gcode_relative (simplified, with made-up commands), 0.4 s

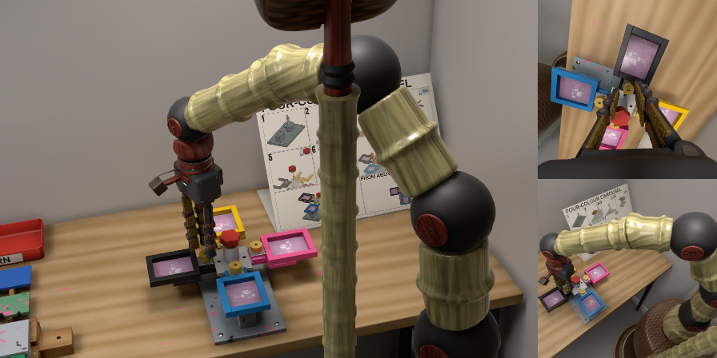R 443 375 121, -1 0 -100, 88 47 0, 32. Camera -799 341 1059, 84 -7 -54, -11 -99 -5

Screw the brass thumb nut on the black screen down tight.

G91 G1 X-26.0 Y-35.8 Z73.4 A1.6 B-6.3 C18.7 S71.7
